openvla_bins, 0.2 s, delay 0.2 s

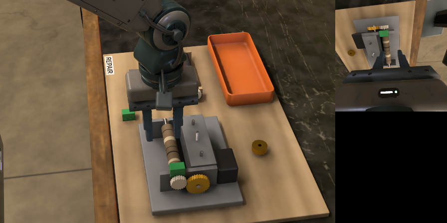R -8 34 948, 1 74 67, -99 11 -10, 37. Base. Camera 784, 0 -74 -67

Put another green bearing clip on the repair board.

132 137 124 128 128 128 85 128 128 128
